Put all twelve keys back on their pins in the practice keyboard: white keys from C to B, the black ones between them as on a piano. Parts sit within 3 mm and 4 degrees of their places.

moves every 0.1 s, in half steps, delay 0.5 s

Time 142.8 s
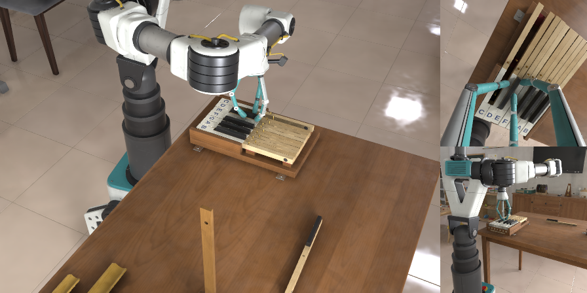C541 R519740560499600493455494411029t500482699i519511700m481511700e494648483

R501452488500506500500t500501500i492497503
R508448463500516500500i498501502
R519456432500528498500i501502500
R525474405502540498500i503502500
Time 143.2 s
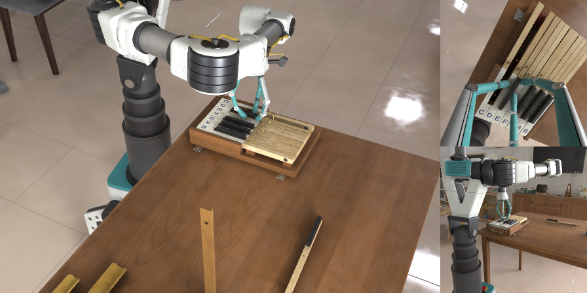C541 R519740560499600493456494411030t500482700i521511697m481512700e493648482

R529488391502546498500t500499500i502501500
R529496387502548498500e415508450
R531498386500548498500e419504456
R531498386500548496500
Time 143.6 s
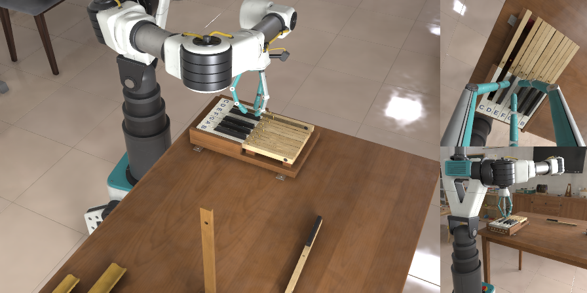C541 R521733554499600494448494415027t500483700i517510700m481512700e488645478

R531498386500548496500
R531498386500548498500
R531498386502548498500
R531496386502548498500
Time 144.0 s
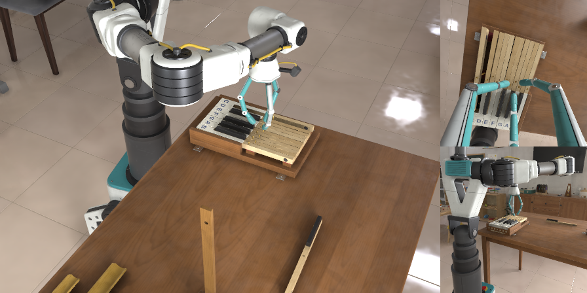C541 R525731537499600496429496429028t500482700i519511700m481512700e476646470

R529498387500548498500
R529496387500548498500
R531498388500548498500e477506492
R531496386500548498500e485502495
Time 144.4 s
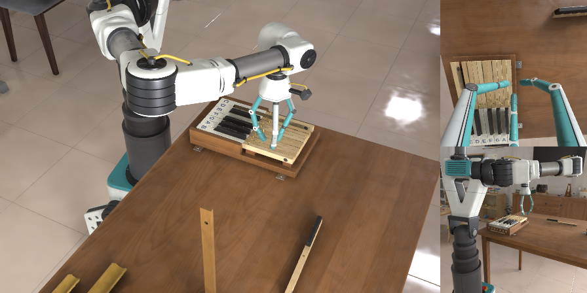C541 R532731515499600497410498456029t500482700i519511700m481512700e462648464

R531498386500548498500e490500497
R531496386500548498500
R531498388500548498500
R531500388500548498500
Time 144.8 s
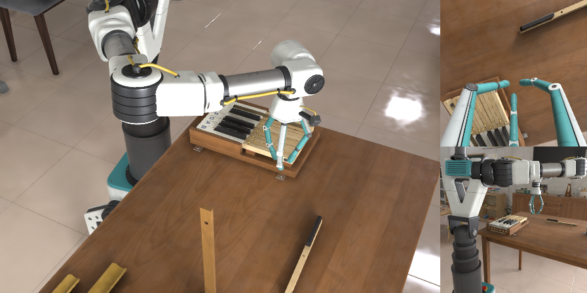C541 R538731495499600499401499484029t500482700i519511700m481512700e456650462

R529504391500546498500
R526518401500542498500
R520536418500534498500
R513548448498522498500
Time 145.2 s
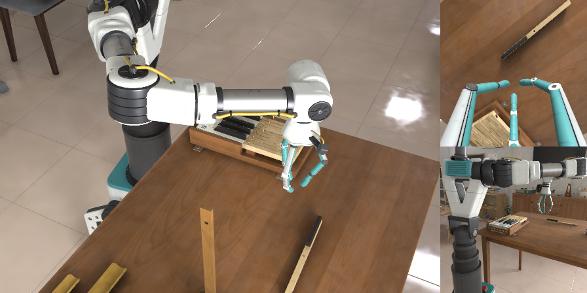C541 R543731477499600500400499509029t500482700i519511700m481512700e456650461

R506550475498512498500
R501532494
hold
R500500502
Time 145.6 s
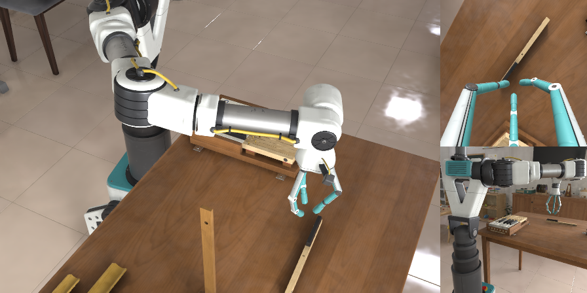C541 R549735457500600501407499538029t500482700i519511700m481512700e460652462

hold
hold
R498506504500498502500
R498516504
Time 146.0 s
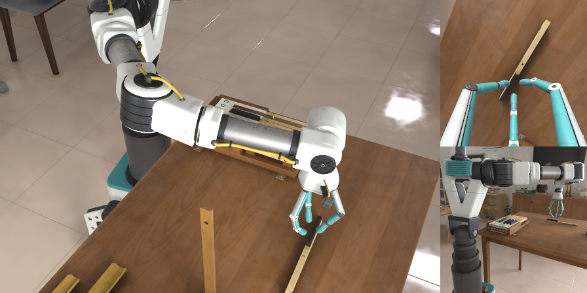C541 R550742453500600501409500542029t500482700i519511700m481512700e461655463

R498524504
R498528504
R498524504
R498520504
R500516504
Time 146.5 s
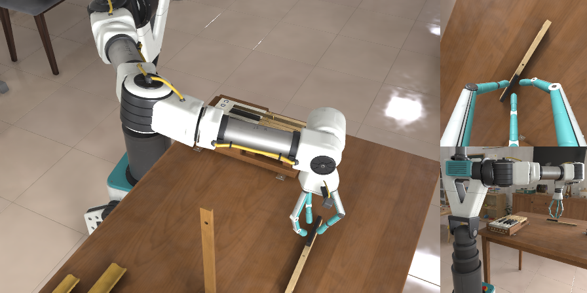C541 R550743453500600501409500542029t500482700i519511700m481512700e462656463

R498510502
R498504502
hold
hold
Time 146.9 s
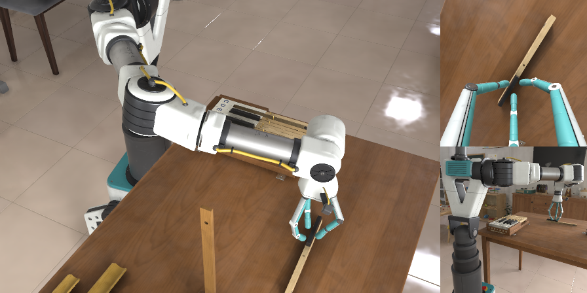C541 R550748453499600501409499542029t500482700i519511700m481512700e462658463

Rt500513499
hold
Rt500511499
Rt500509499m500498500
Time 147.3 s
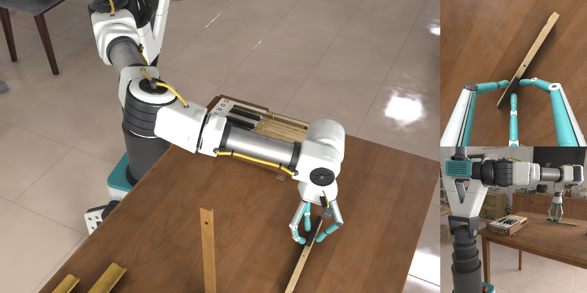C541 R550749453499600501409499542029t500482700i519511700m481512700e462658463

Rt500512497i500498499m499496499
Rt500514496i500496499m499494499
Rt500514494i500493498m499491498
Rt500514494i500490499m500489498
Rt500514493i500487499m500486498
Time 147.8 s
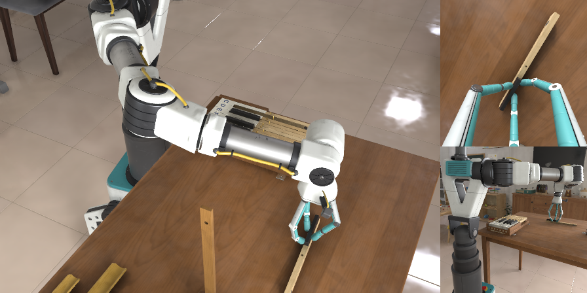C541 R550749453500600501409499542023t500493700i519512700m481513700e462658463

hold
hold
hold
R500474502
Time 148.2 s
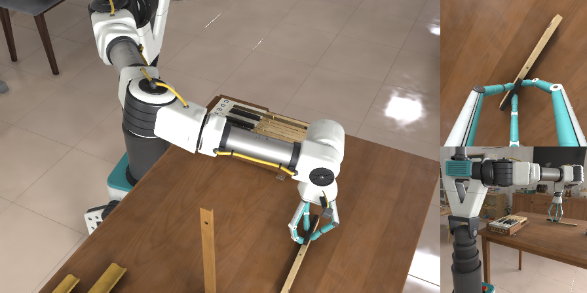C541 R550749453500600501409499542022t500496700i519514699m480514700e462658463

R498450504
R497422512498496498500e494466499
R493408527498490500500
R485408556498480500500
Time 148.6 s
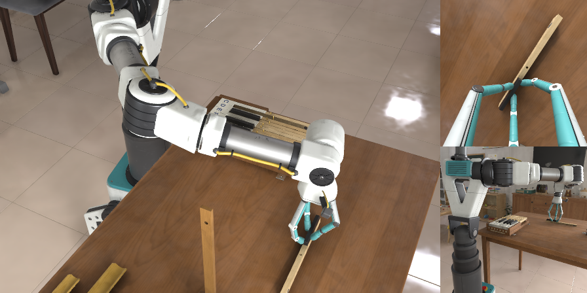C541 R550750453499600501409499542022t500494699i519512700m480512699e462658463

R480420584498470500500
R474446605498462500500
R473466615498456500500
R472486619500456500500
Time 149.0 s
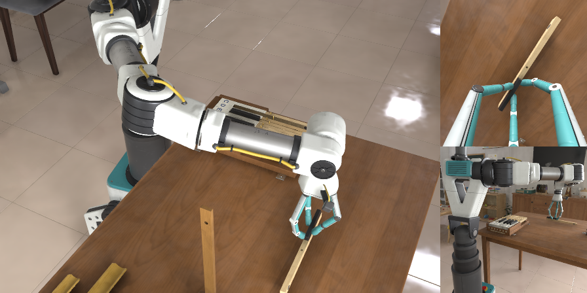C541 R550741454500600500409500540022t500494699i519512700m480511699e461653463

R472492621500454500500
R470496624500454500500
R470498624498454502500e510494503
R472498623498456502500e517492504
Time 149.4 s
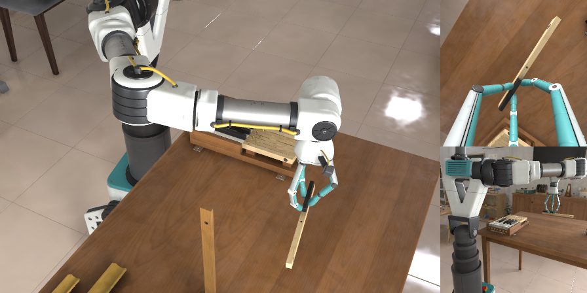C541 R546729468501600499403501523022t500494699i519512700m480511699e456649462

R472498621498456502500e525492508
R472496621498456500500e531494511
R472496621500454500500e533490513
R472496621500454500500e540490516
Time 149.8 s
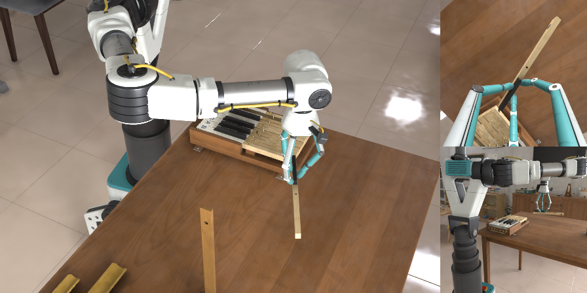C541 R541728488502600498400502496022t500494699i519512700m480511699e456649462

R472498621498454502500
R472498621498456502500
R472498621498456502500
R472498621498456500500
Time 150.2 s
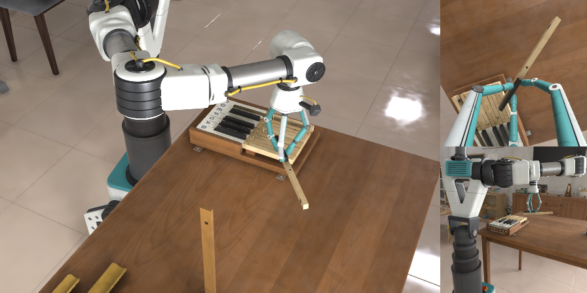C541 R536728509502600497405501470022t500494699i519512700m480511699e462647464

R470498622498456500500
R472498619498456500500e575488549
R471498617498456502500
R475500609498460502500
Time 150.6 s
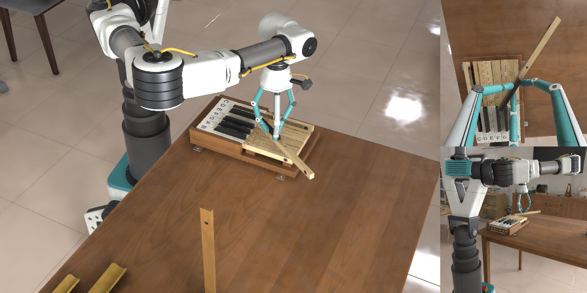C541 R532728530502600496417500445022t500494699i519512700m480511699e472645469

R477506595498464502500
R483518570500474500500
R488526543500484500500
R494522521
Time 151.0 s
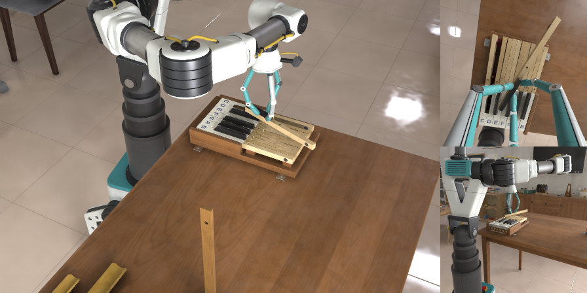C541 R527728550503600495434498425022t500494699i519512700m480511699e486642478

hold
hold
R498498502
hold
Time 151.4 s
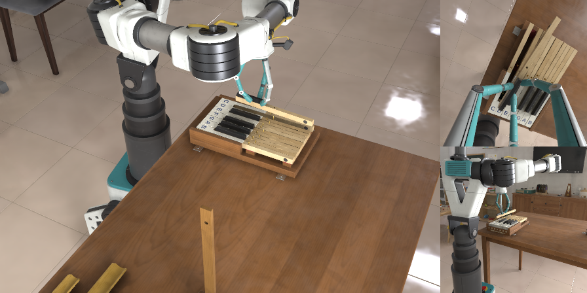C541 R523730565503600495451497413022t500494699i519512700m480511699e497643486

R498498502500498500500
R498502502498494498500
R498506500496490498500
R498508500
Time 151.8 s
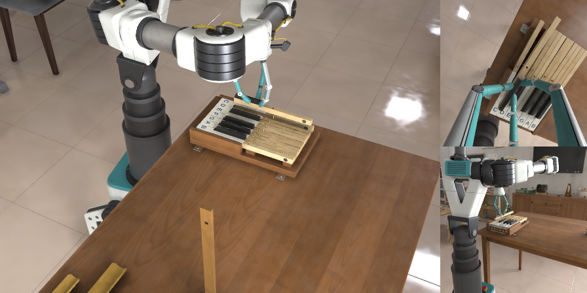C541 R523732567503600495452497412022t500494699i519512700m480511699e497644487

R500508500
R500510502
R500510502
R498512502
R498512502
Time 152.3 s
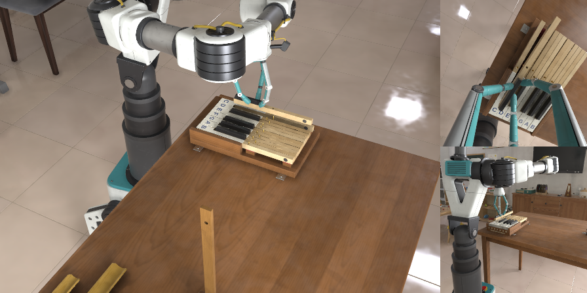C541 R523733567504600494454496411022t500494699i519512700m480511699e498644487

R498514502
R498514502
R500514502500500502500
R500512502500500504500
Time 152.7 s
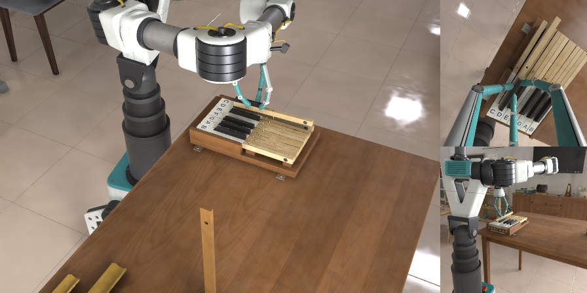C541 R523735566504600493456496410022t500494699i519512700m480511699e498645487

R502510502502500504500e495506494
R502508502502500504500
R500504502
R498502502
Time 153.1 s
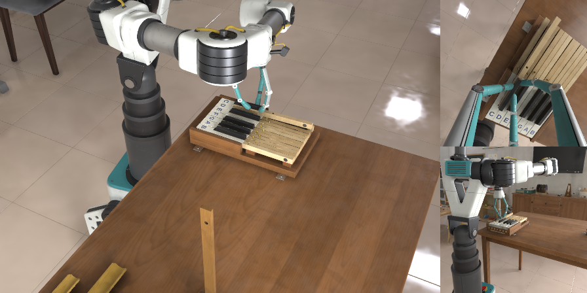C541 R523738566504600493456496410022t500494699i519512700m480511699e498647487

hold
hold
hold
Rt500490499i500497499m501499500
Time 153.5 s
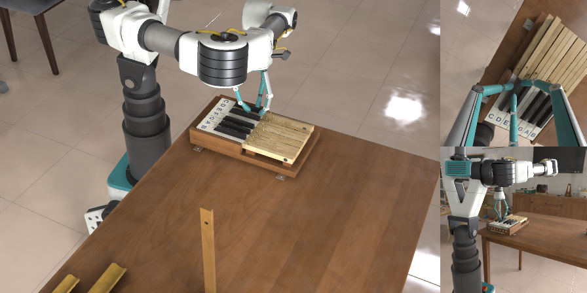C541 R523740566501600495456496410022t500494699i519512700m480511699e499648487

Rt500493497i500496499m502499501
Rt500493497i501496499m502500501
Rt500492500i501496499m502500501
Rt500495502
Rt500499503m500500499
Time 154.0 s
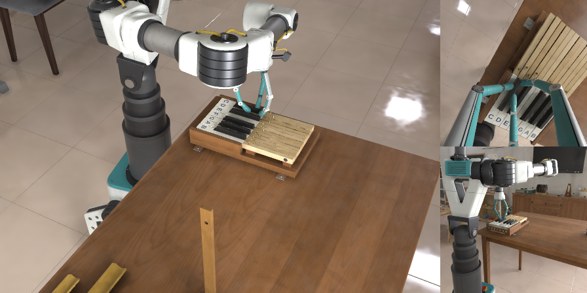C541 R523740566501600495456496410022t500494699i519512700m480511699e499648487

Ri500496500m499500498
Rm498500498
Ri499495501m497500498
Rm499500500
